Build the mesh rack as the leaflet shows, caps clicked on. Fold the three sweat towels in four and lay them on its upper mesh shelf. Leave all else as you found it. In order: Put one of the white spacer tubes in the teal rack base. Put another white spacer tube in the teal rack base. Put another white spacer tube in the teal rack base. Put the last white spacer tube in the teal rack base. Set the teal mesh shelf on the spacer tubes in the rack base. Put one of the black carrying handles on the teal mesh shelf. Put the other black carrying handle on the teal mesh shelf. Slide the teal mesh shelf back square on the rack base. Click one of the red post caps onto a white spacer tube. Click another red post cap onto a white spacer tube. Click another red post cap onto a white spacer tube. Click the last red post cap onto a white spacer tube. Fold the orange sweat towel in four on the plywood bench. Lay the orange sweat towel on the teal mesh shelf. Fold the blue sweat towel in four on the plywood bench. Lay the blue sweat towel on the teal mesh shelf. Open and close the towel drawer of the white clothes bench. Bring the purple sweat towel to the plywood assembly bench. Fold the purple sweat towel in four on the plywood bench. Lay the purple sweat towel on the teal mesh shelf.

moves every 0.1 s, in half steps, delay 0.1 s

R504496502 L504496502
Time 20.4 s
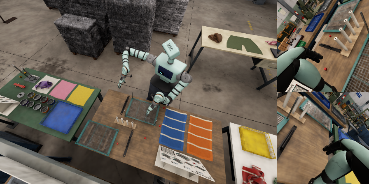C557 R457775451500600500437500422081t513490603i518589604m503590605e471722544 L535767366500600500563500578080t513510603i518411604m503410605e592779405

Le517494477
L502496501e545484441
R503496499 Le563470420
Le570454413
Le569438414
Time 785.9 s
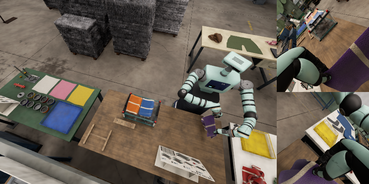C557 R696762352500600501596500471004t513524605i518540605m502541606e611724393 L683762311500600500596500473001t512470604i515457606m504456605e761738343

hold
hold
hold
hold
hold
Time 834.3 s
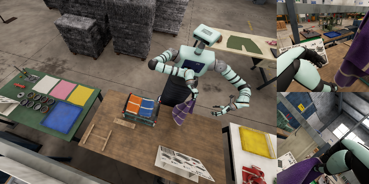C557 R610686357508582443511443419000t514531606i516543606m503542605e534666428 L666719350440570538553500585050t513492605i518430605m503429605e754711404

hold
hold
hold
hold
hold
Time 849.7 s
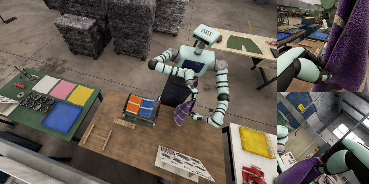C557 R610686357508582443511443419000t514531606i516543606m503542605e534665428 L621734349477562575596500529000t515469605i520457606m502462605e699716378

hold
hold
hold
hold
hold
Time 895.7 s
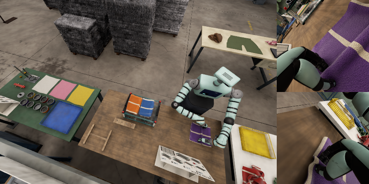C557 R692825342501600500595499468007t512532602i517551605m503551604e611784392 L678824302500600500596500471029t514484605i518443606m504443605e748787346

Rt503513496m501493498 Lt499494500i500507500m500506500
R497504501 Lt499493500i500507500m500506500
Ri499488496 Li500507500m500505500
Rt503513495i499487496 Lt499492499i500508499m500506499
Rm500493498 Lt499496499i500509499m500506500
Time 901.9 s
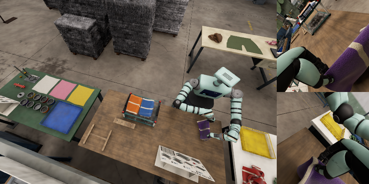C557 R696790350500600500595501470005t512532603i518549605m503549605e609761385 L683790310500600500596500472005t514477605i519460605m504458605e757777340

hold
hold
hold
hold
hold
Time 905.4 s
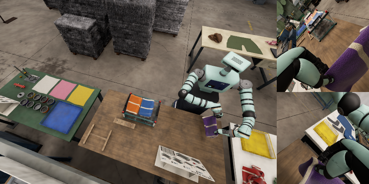C557 R697762352500600501596500471005t512532603i518549605m503549605e612725393 L684762311500600500596500472005t514477605i519460605m504458605e760739346

hold
hold
hold
hold
hold
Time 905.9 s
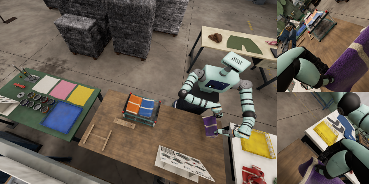C557 R697762352500600501596500471005t512532603i518549605m503549605e612725393 L684762311500600500596500472005t514477605i519460605m504458605e760738346

hold
hold
hold
hold
hold
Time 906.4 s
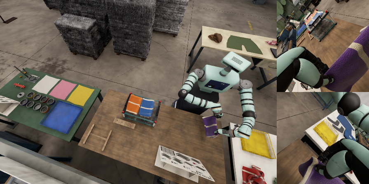C557 R697762352500600501596500471005t512532603i518549605m503549605e612725393 L684762311500600500596500472005t514477605i519460605m504458605e760738346

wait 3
B500498500
B500493500
B500485500
B500477500
B500468500
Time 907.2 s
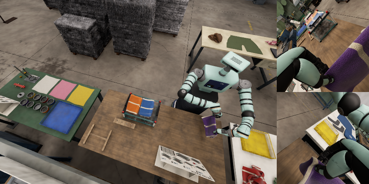C557 R694762353499600501596501471005t512532603i518549605m503549605e609725394 L681762312499600501596501472005t514477605i519460605m504458605e757738347

Rm501493497 B500461499
B500454499
B499448499
Rm500493497 B499443500
B500439500
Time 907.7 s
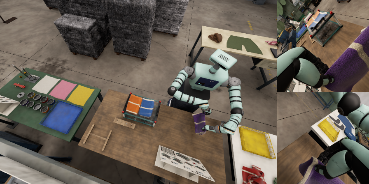C557 R669762360500600501596501471005t512532603i518549605m504549605e587725401 L656762320500600500596500472005t514477605i519460605m504458605e735738353

Ri499487495 B500436499
B500433499
B500431499
B499431499
B499433499
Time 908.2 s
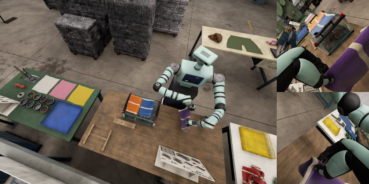C557 R633762371500600501596501470005t512532603i518549605m504549605e552725412 L620762331500600500596500472005t514477605i519460605m504458605e700738364

B500434499
B500437500
B500441500
B500446499
B499451499
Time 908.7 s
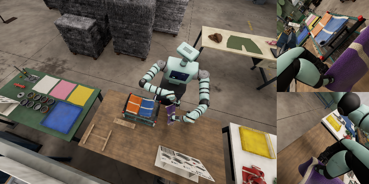C557 R599762382500600501595500470005t512532603i518549605m504549605e518725423 L586762342500600500596500472005t514477605i519460605m504458605e665738375

B499457500
B500464500
B500472500
B500480500
B500489500
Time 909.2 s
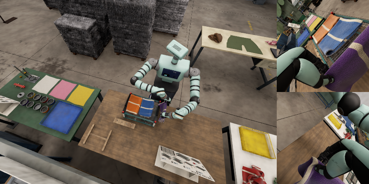C557 R579762389500600500595500470005t512532603i518549605m504549605e496724430 L566762348500600500596500471005t514477605i519460605m504458605e644739382

hold
L508496501
hold
hold
hold
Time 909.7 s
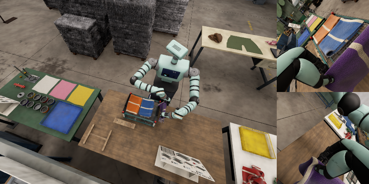C557 R579762389499600501595501470005t512532603i518549605m504549605e494724431 L566762348500600500596500472005t514477605i519460605m504458605e642739382

hold
hold
hold
hold
hold
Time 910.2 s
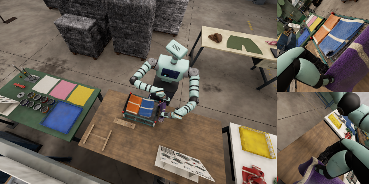C557 R578762389500600501595500470005t512532603i518549605m504549605e493725431 L565762348500600500596500471005t514477605i519460605m504458605e641738382

hold
hold
hold
hold
hold
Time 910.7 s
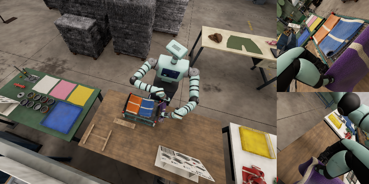C557 R578762389500600501595500470005t512532603i518549605m504549605e493724431 L565762348500600500596500472005t514477605i519460605m504458605e641738382

hold
hold
hold
hold
hold
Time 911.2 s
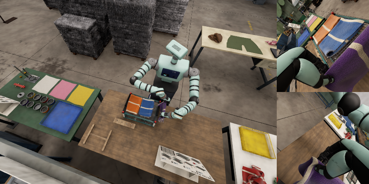C557 R578762389500600501595500470005t512532603i518549605m504549605e493724431 L565762348500600500596500472005t514477605i519460605m504458605e641738382

R491500505 L491500505
R482504507 L482502507500498500500
R477504508 L477504508
R477502508 L477504508498498499500
R477504508 L479502508
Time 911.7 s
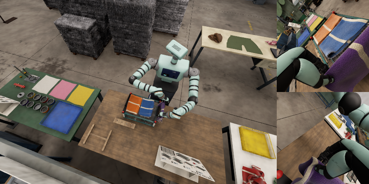C557 R574763390500600500595500470005t512532603i518549605m504549605e491725433 L561763349500600500596500472005t514477605i519460605m504458605e639739383

R479504508 L479502508500496500500t501474491
R479502508 L480504507
R479502508 L482502507499498502500
R479504508 L479502508497498501500
R479502508498500499500 L479502508498496499500
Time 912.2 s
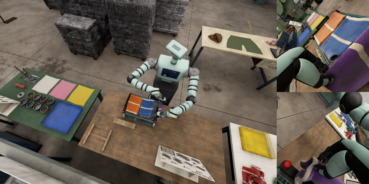C557 R568765391500600500595500470005t512532603i518549605m504549605e486727437 L555765351500600500597500475005t514477605i519460605m504458605e634739384

R479500508 L479500508
R479502508 L479500508500498500500
R479502508 L482502507
R481502509 L481502509499496502500
R479502508 L479500508m500507496
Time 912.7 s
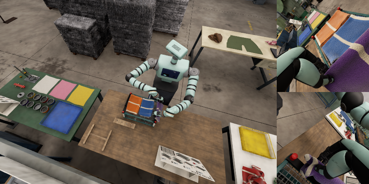C557 R561766393500600500595500470005t512532603i518549605m504549605e482728442 L549766352501600500597499477005t514477605i519460605m504458605e629738385

R479500508 L479500508500496500500
R479500508 L479500508500496500500
R479502508 L479500508
R479502508 L479500508499496502500
R481500509 L482500507
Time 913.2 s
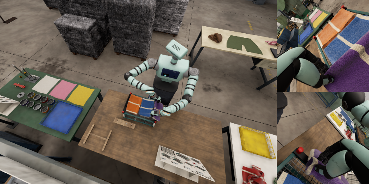C557 R555767395500600500595500470005t512532603i518549605m504549605e478728447 L542767354500600500598500481005t514477605i519460605m505458605e624737387

R491498507 L491498507500498500500
hold
hold
hold
hold
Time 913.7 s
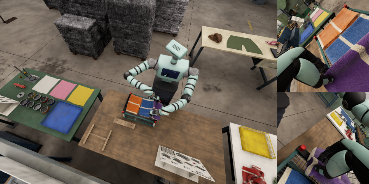C557 R553767395500600500595500470005t512532603i518549605m504549605e477728450 L540767355500600500598500482005t514477605i519460605m505458605e622737388

hold
R504498502 L506496502
hold
hold
hold
R495500507 L493500506500498500500
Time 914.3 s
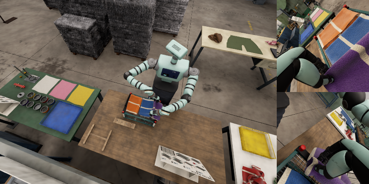C557 R553767395500600500595500470005t512532603i518549605m504549605e477728449 L540767355500600500598500482005t514477605i519460605m505458605e623737388

R487502510 L485504509
R484504511 L483504510500498500500
R483504510 L483504510500496500500
R483504510 L484504511499496502500
R485504509 L484504511499496502500
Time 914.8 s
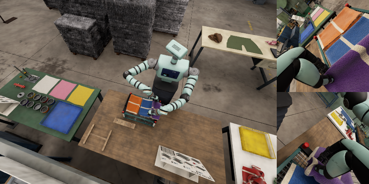C557 R549769397500600500595500470005t512532603i518549605m504549605e475729453 L536769357501600500599499484005t514477605i519460605m505458605e619737389

R487506510 L484504511500496500500
R487506510 L484504511500496500500
R485506509 L484506511
R484506511 L484506511499496502500
R485506509 L485506509
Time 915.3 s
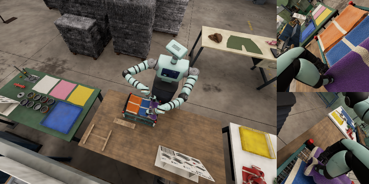C557 R544771399500600500595500470005t512532603i518549605m504549605e472729457 L531771359500600500599500488005t514477605i519460605m505458605e615737391

R487506510m500493497 L485506509500496500500
R487508510 L484506511
R485508509 L486506512500496500500
R485508509t502516494 L486506512
R487508510 L485506509499498502500
